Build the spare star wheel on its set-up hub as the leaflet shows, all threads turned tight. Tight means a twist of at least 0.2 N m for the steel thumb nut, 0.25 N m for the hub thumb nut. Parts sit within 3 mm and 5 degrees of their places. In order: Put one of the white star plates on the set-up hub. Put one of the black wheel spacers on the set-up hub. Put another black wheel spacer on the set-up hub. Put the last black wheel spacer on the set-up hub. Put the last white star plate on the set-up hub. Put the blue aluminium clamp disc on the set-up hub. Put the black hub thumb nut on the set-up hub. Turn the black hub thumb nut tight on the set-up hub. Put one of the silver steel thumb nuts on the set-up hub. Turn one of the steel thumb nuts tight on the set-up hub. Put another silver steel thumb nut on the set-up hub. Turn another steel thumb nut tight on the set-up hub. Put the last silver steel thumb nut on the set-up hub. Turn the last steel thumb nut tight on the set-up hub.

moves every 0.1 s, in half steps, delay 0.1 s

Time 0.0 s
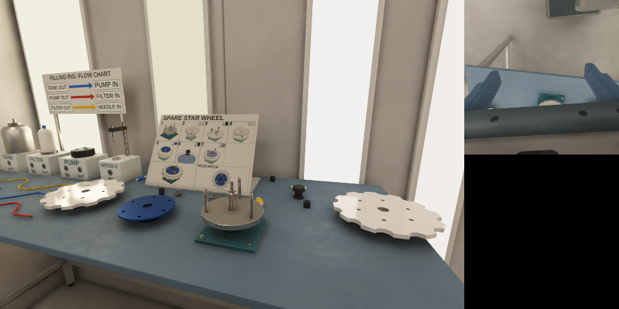C512 R491483278500600500401500511110e422431225

hold
R500494500
R500482500e500482500
R500466500e500464500
R500452500e500454500
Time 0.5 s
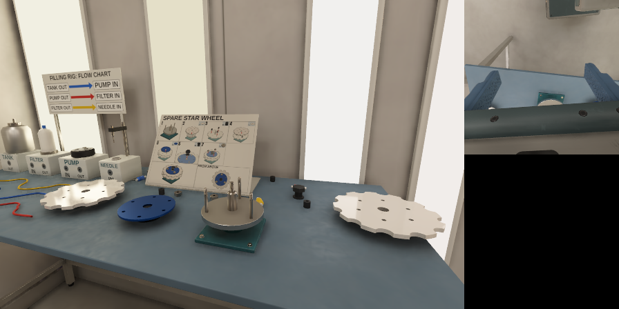C512 R491480278500600500401500511110e422430225

R500448500e500456500
R500452500e500456500
R500454500e500456500
R500456500e500456500
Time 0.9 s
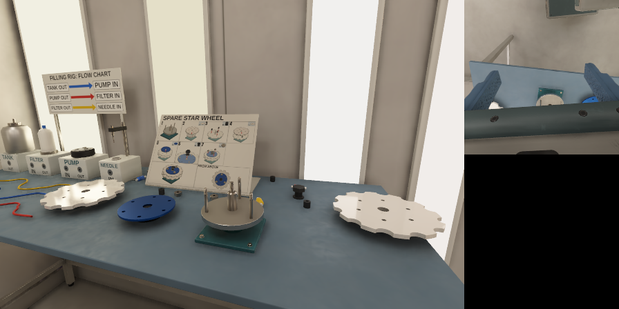C512 R491470278500600500401500511110e422421225

R500464500e500456500
R500482500e500468500
hold
R500500500
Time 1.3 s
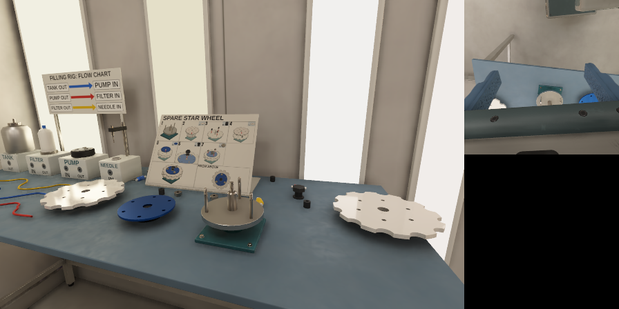C512 R491464278500600500401500511110e422412225

hold
hold
R473522532506492490468
R446544564512484482500
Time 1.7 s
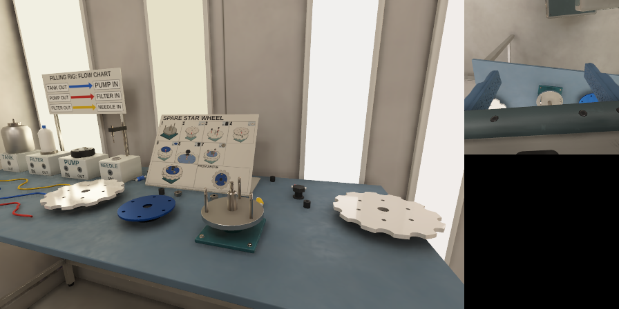C512 R489466281502600502400502509099e421412223

R431554578515480478500
R433554577515480478500
R434554579515480478500
R434554579515480478500
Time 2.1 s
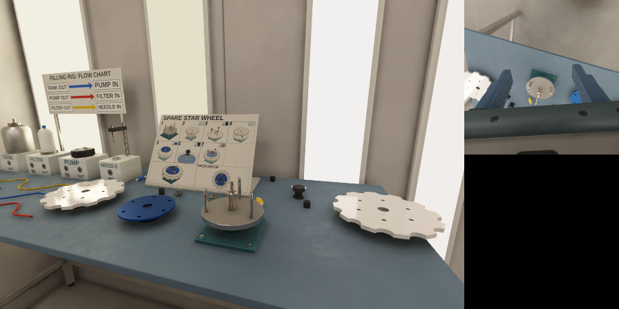C512 R475477297517598513402518496078e419415215

R432552580515478478500
R432552580515478478500
R431552578515480478500
R431554578515480478500
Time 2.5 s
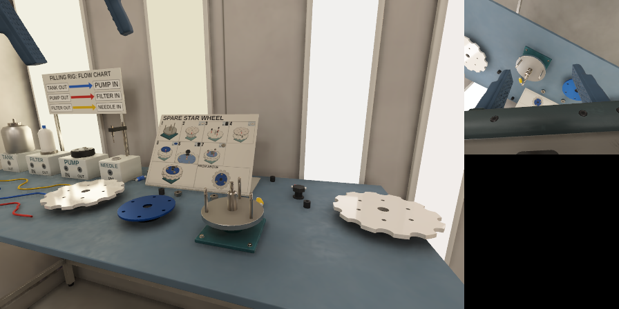C512 R461488313531592526408535484078e418414217

R431554578515480479500
R431552578515478479500
R430552578513480478500
R427552577513480478500
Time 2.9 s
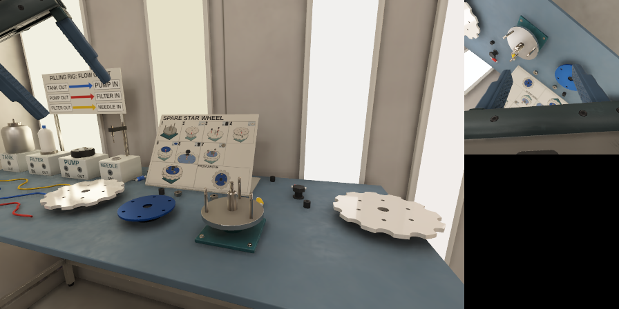C512 R447499329541582540418552476078e416411228

R424554574513480478500
R425556569513478478500
R423554570513478478500
R421554570515480479500
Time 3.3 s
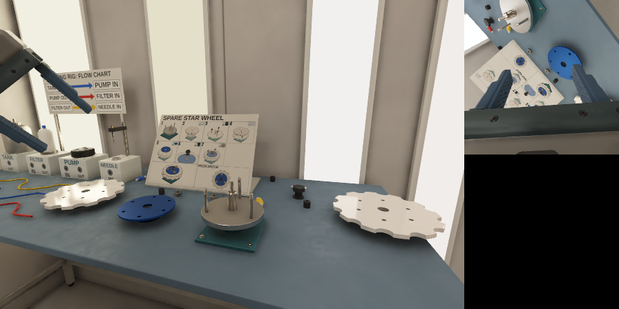C512 R433509342546572552430565471078e416410243

R421552568515480479500
R418550567515478478500
R416550565515478478500
R416550565517478477500
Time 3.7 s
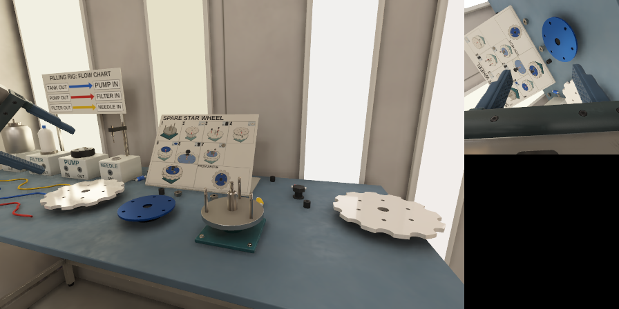C512 R414521358548557567448580469078e421417282

R417550563515480478500
R417550561515480478500
R417552561515480478500
R417552561515478478500
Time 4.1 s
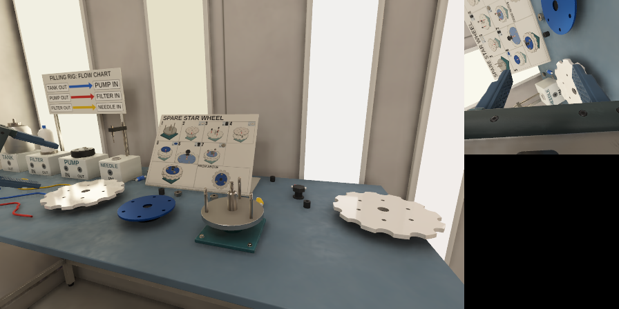C512 R396532371545541579467590472078e411433307

R417550563514478476500
R417548561514480476500
R415550562513480478500
R422548558513480480500
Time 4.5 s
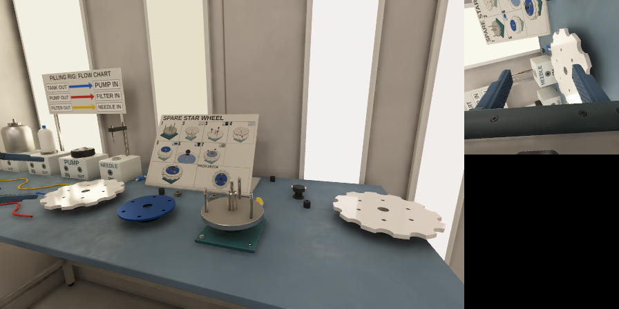C512 R378542384538526589486597478078e397451321

R452528537509486485500
R483508513
hold
hold
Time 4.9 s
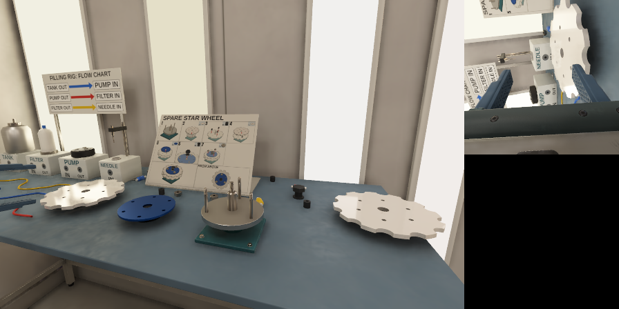C512 R371546389534519592493598482078e391458323

R502500501
hold
hold
hold
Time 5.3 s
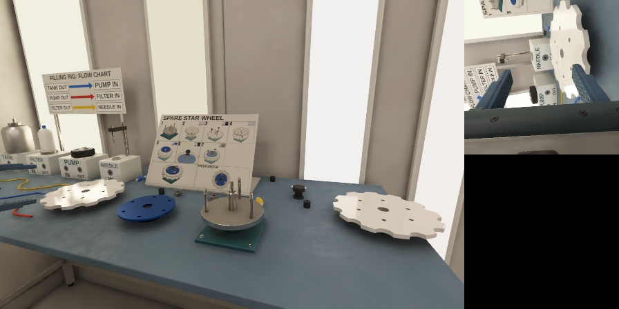C512 R371546389534520592493598481078e392458323

R486528524501500502500
R470556545503502503500
R470568545
R481560530e483566523
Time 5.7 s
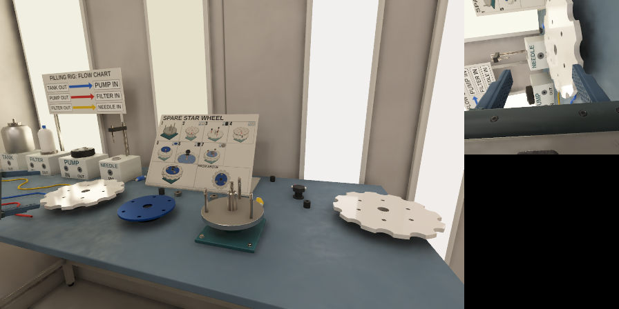C512 R367554395535519592492598482078e389464326

R498544523e497548519
R508532529
R514516538
R517504541
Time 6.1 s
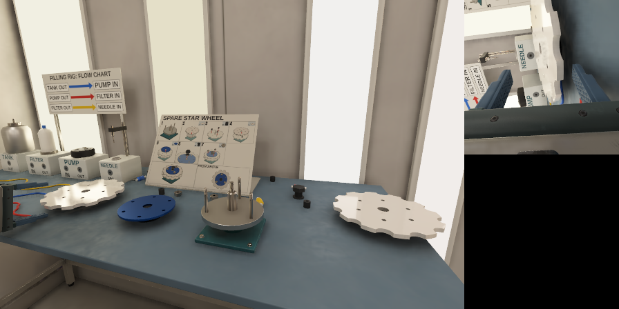C512 R367562401535519592492598483078e387475330

R519498542
R517500541
R509500527
hold
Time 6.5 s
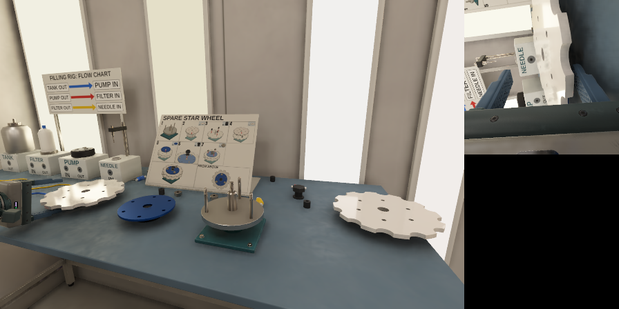C512 R371562410535519592492598483078e390477332

hold
hold
R502500499
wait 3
R499500496500500500473
R497498495500500500460
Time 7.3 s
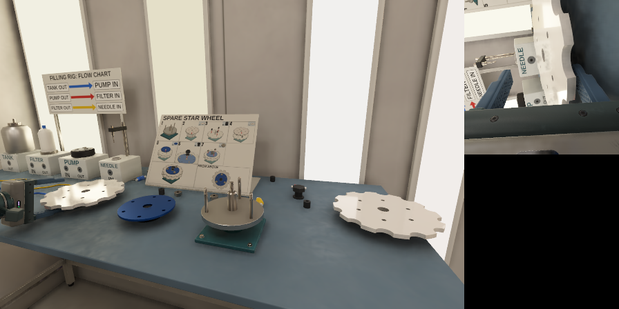C512 R371562410535519592492598483078e390477332

R497498495500500500460
R499498496500500500481
hold
R499498498
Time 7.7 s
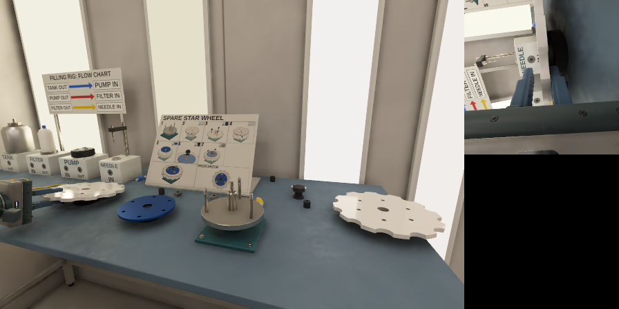C512 R370562409535519592492598483021e390477332

R499498498500500500479
hold
hold
hold
hold
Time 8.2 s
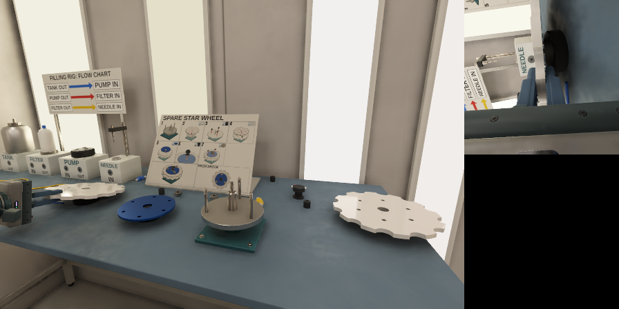C512 R370562409535519592492598483010e390477332

R499500498500500500500
hold
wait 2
R502470499513500495500
R508442498524502488500
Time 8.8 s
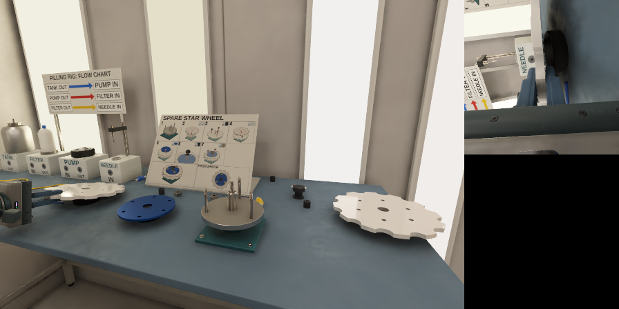C512 R370562409535519592492598483010e390477332

R529426486528506487500e496480491
R556438471522512490500e511476495
R584454459513516495500e526468497
R599466451505520497500
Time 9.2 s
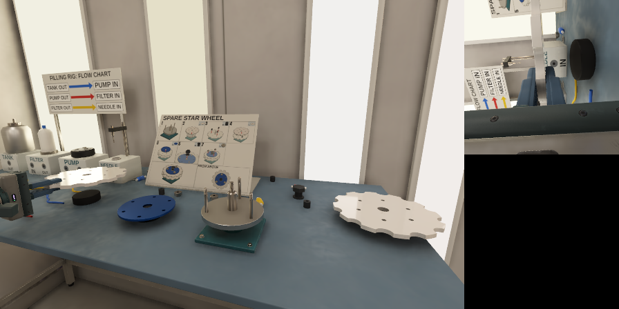C512 R376551406540503592498600497010e390473330

R606472446503522497500
R608474445503522497500
R606474446504522499500
R605474444504522499500e545472497
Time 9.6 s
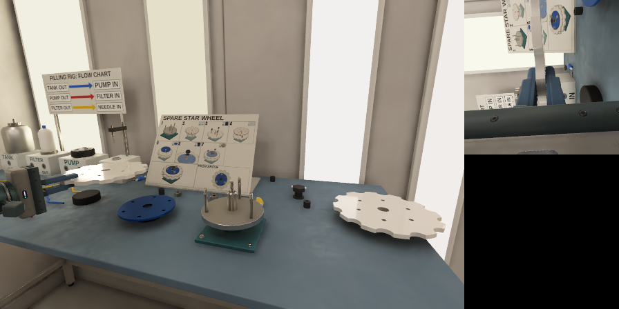C512 R397546395553502585499600498010e397464329

R605474444505522497500
R607476443503520497500
R605474444503520497500
R607474441503522497500
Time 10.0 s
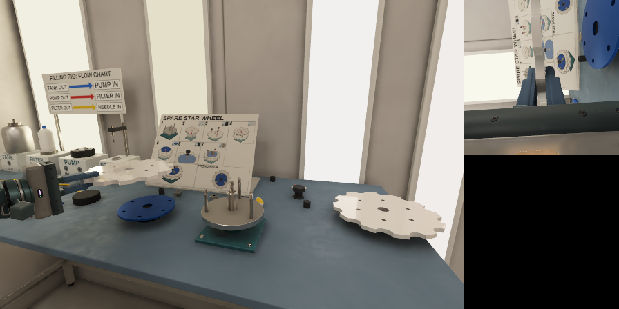C512 R418541384565502576499600498010e406457327

R605474444503522497500
R605476444503522497500e547478490
R603474442503522497500e549480489
R603474442503522497500e546480486
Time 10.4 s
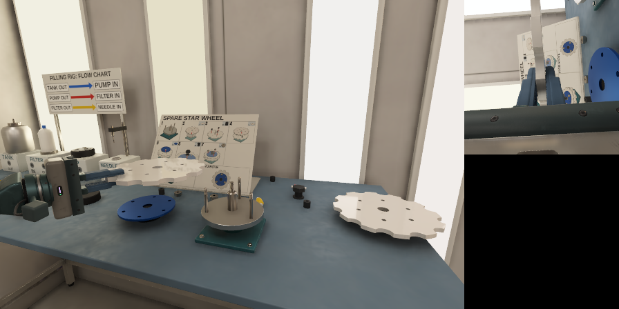C512 R440537372576502565498600499010e416451324

R601476443503522497500e543480484
R601476443501520496500e545480482
R601474443501520496500
R595476444503520495500
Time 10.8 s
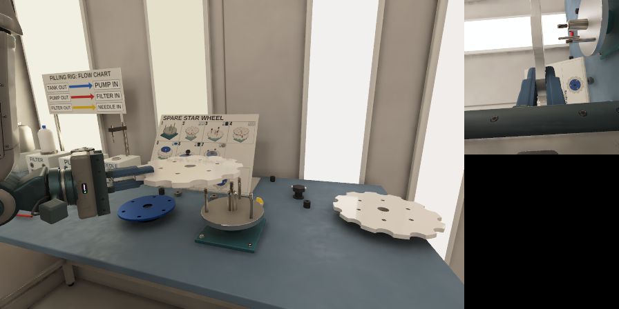C512 R464532359586502552498600499010e429444319

R559482464503514497500
hold
R498496501
hold
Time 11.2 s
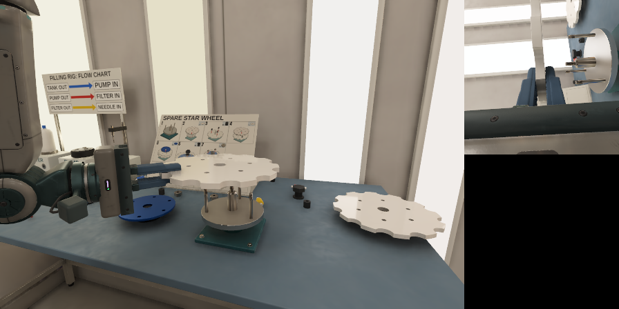C512 R475529352590502544498600499010e432441316

R500498500503500495500
R500496500502500493500
hold
R500496500503500495500
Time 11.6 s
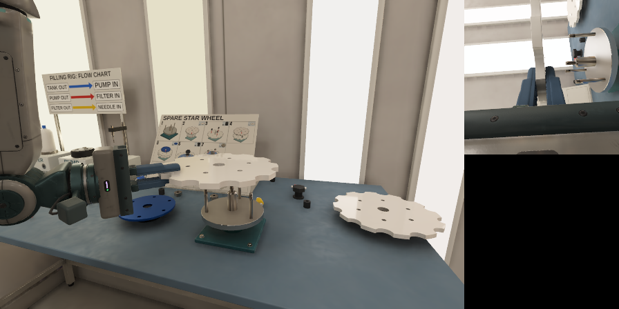C512 R475529352589501545499600499010e432442317

hold
hold
hold
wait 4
R513514528503498495500
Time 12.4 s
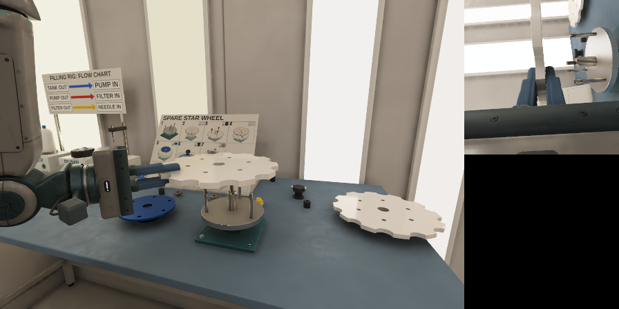C512 R475529353589501545500600500010e432442317

R525534556505498495500
R529550571505498495500
R525550564505498497500
R516542539
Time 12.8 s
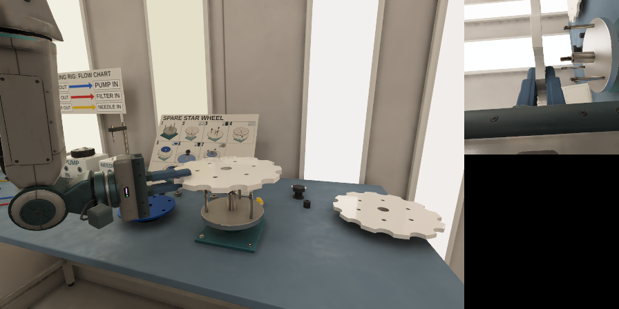C512 R480537364589499546501600502010e434453325

R506532517
R499518504
R498504501
hold
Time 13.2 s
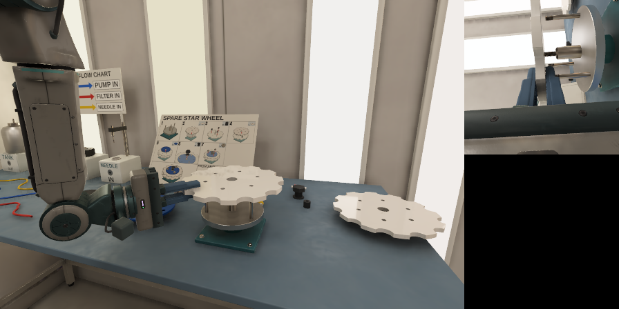C512 R481543367589499546500600502010e435458328

hold
R500498500
R500500500
R500504500
R500506500
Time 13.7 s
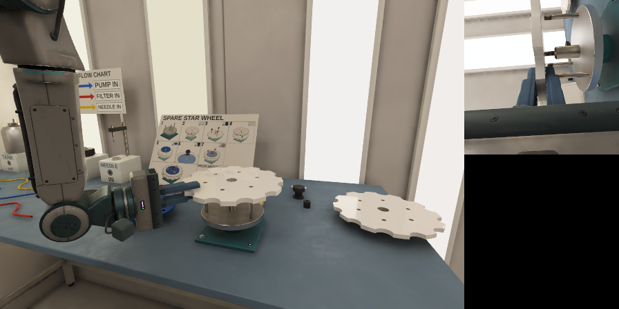C512 R481544367589499546500600502010e435458328

R500508500
R500506500
R500508500
R500508500
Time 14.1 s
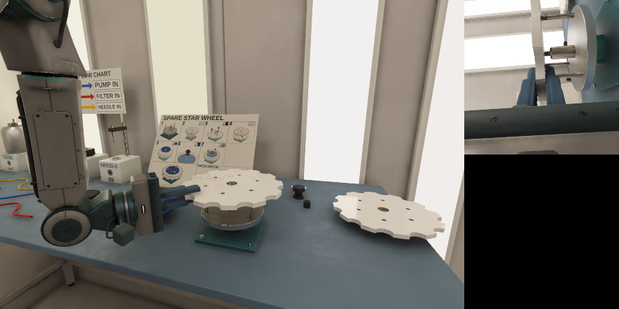C512 R481546368589499546500600502010e435461329

R500508500
R500508500
R499508498
R499508498
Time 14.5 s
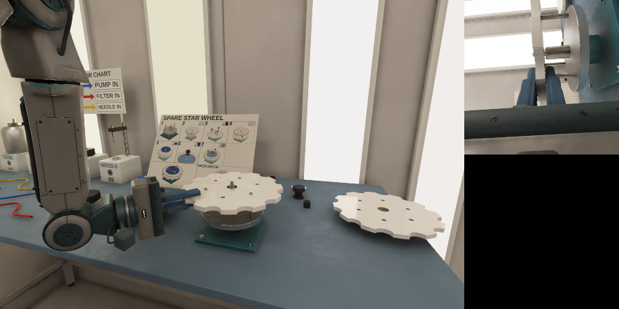C512 R481549368589498546501600503010e435463331

R500508500
R500508500
R500508500e508514506
R502508499e507508504
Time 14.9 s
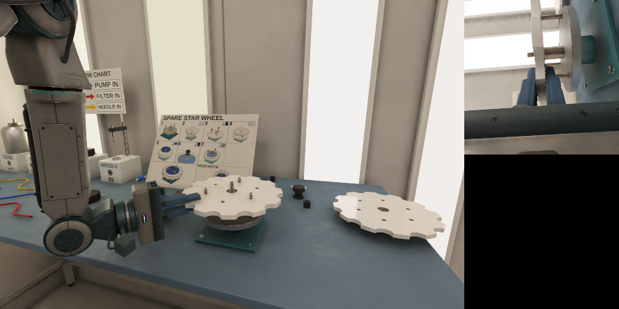C512 R481551368589499546500600502010e436465332

R501508498
R499508498
R498508501
R500508500
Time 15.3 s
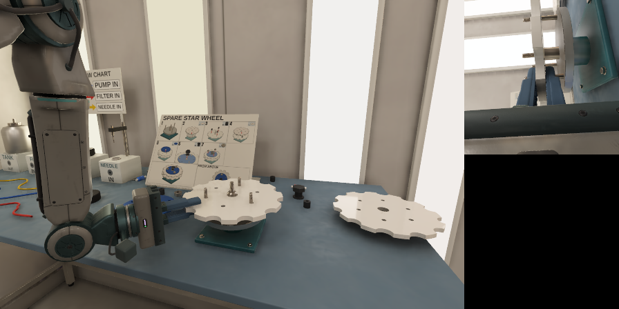C512 R481553368589499546500600502010e436467332

R500508500
R500508500
R500508500
R499508498
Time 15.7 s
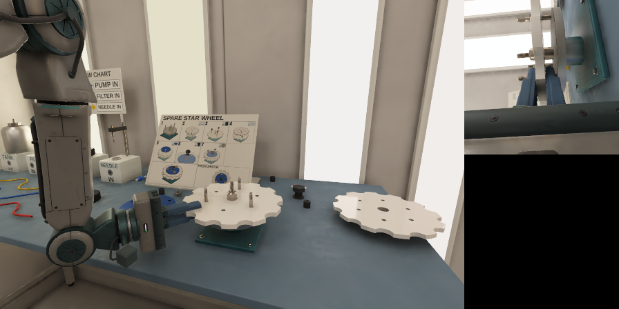C512 R481556368589499546500600502010e436470333

R499508498
R500508500
R500508500
R500508500
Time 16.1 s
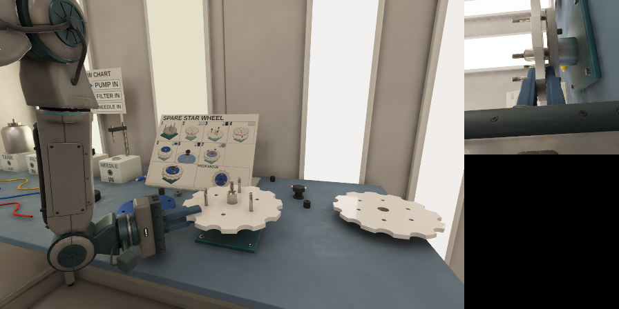C512 R481558368589499546500600502010e436473334

R499506498
hold
hold
R500498500
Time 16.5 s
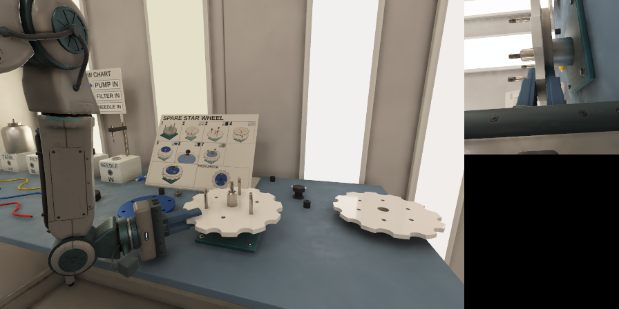C512 R481560368589498546501600503010e436474335

hold
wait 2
R500500500500500500510
R500500500500500500508
hold
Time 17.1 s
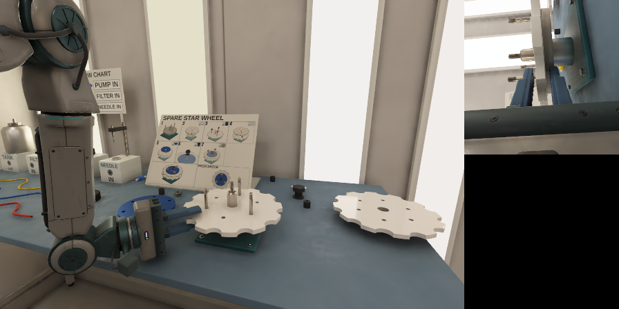C512 R481560368589499546500600502020e436473335

hold
R490500494
R469500483
R450500474
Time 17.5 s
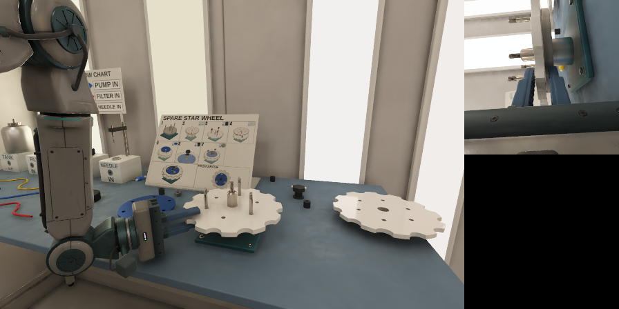C512 R478560366589498546500600503018e434474335

R442494470e455494503
R447482470499502502500e445474496
R456462474495502512500e463438477
R470456479490502523500
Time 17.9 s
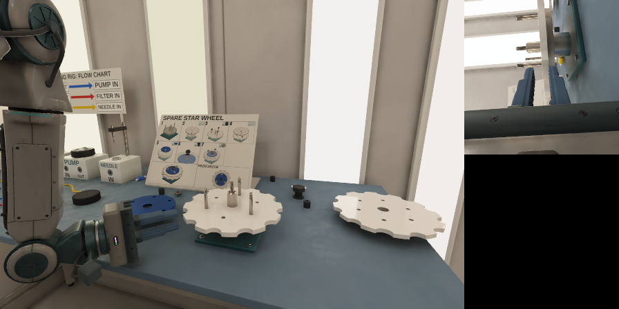C512 R468557361589500546499600501018e427472335

R488472485483504538500
R496492491478504549519
R496500493477504554500
R497500490475504554500
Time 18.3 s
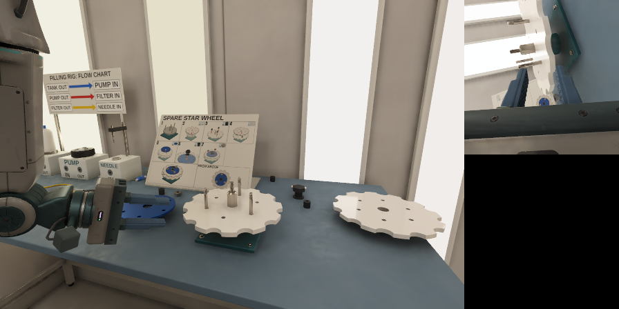C512 R465553358584536541466593487037e433446320

R497498488475502554500
R495496489477502556500
R493496489477504556500
R491496490475504556500
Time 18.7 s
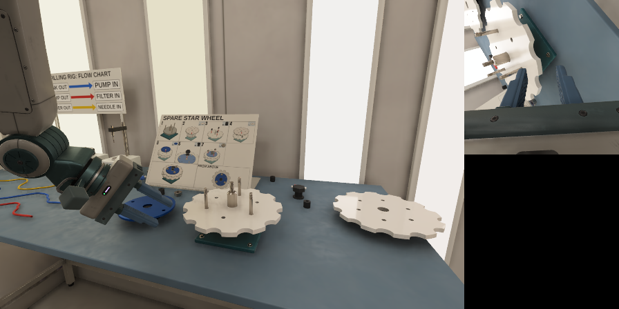C512 R465552355566568531437573475037e439434307

R489494490477502556500
R489492490477502554500e557482448
R491490490477502554500e579498455
R491492490477504554500e595514461
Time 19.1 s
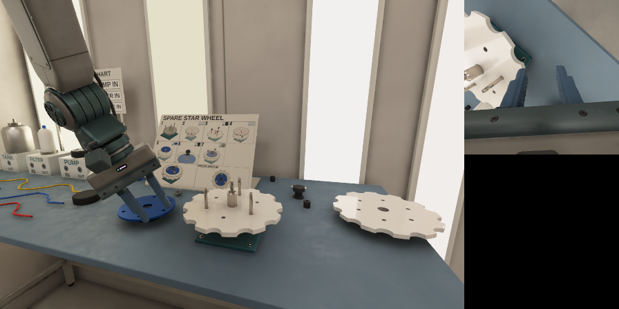C512 R462551353535592516414539466037e447426293

R491492488477504554500
R489490488480502549500
R494494493489500528500
R497500497494500510500
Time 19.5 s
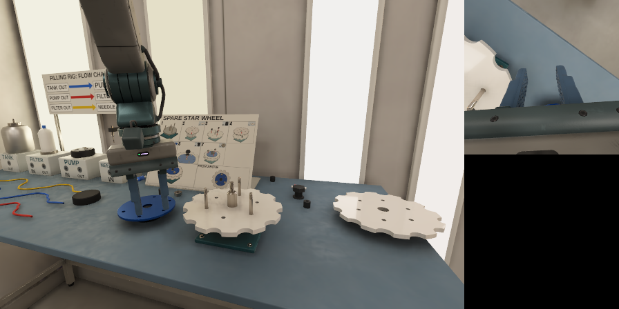C512 R461548351500600501406501465037e468432285

R496502499
hold
B500500503
B500500516
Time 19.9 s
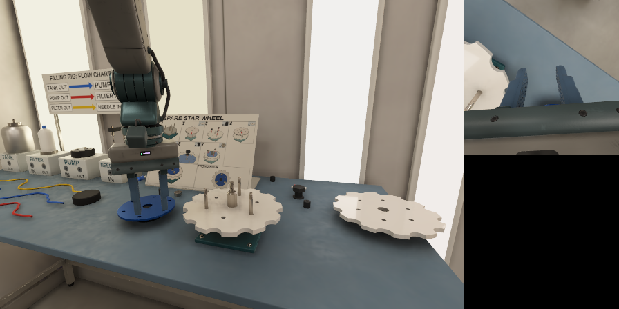C512 R460548351500600500406500465037e469432286

B500500534
R498500500 B500500550
B500500553
B500500544
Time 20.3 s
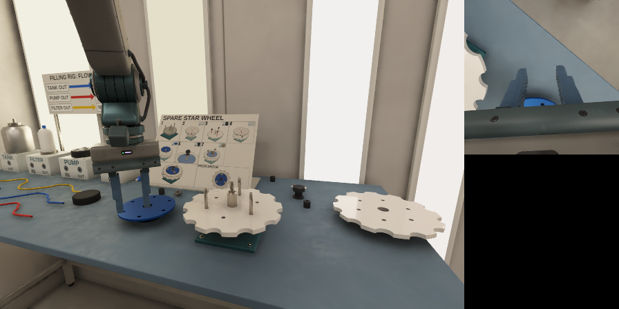C512 R448548354500600500410500456037e464432289

B500500524
B503500506
B511500497
R502500500 B523500497
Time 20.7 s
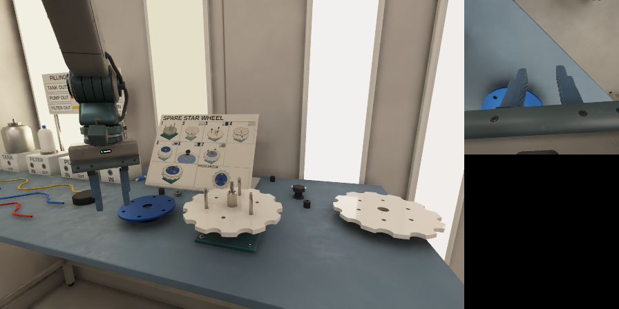C512 R440548356500600500413500450037e459432294

B535500499
B545500500
B554500500
B560500501
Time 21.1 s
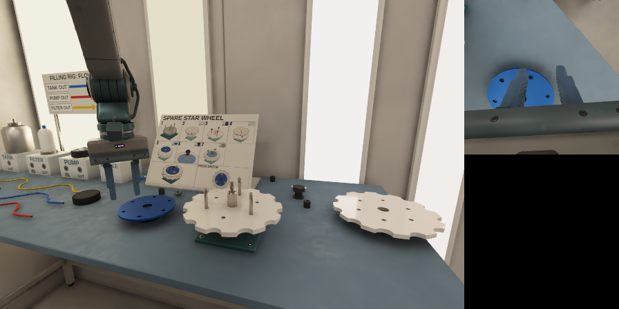C512 R439548372500600500413500450037e458432306

B565500501
B568500501
B569500501
B567500501
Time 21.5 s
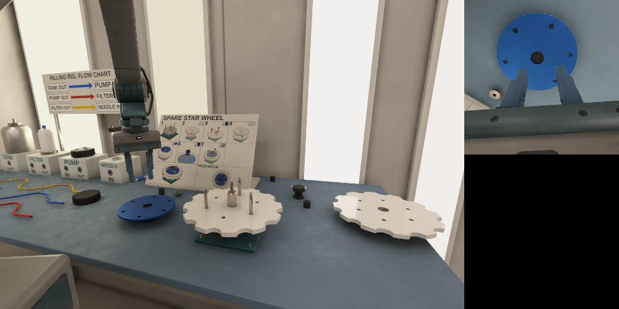C512 R438548399500600500413500450037e457432333

B564500500
B559500500
B551500500
B542500500
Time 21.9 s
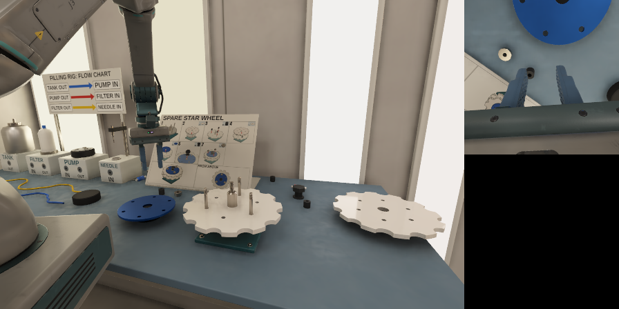C512 R436549426500600499413500450037e455432360

B532500500
B521500500
hold
hold
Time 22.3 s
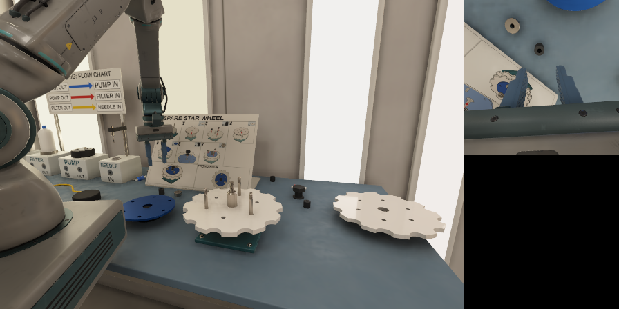C512 R435549438500600499413500450037e454432375

hold
hold
hold
hold
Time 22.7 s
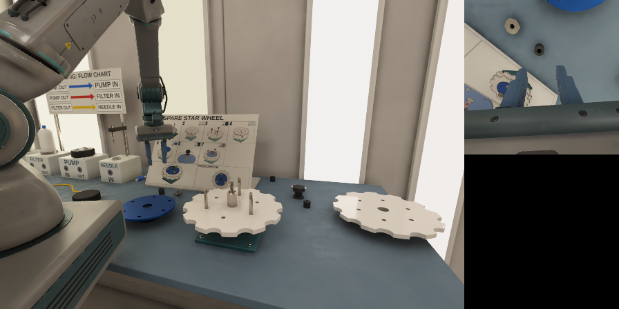C512 R435548438500600499413500450037e454432375

hold
E493502
E470507
E438515
